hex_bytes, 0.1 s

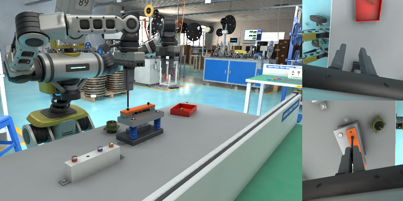R -75 145 792, 0 100 0, -72 0 70, 5. L 78 123 1092, 0 100 0, 75 0 -66, 30. Base. Camera 1143, 1 24 97, 100 -2 0

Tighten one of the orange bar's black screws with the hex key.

7F98077FA7FB7FC516FFF800800800800800800BAD800800800
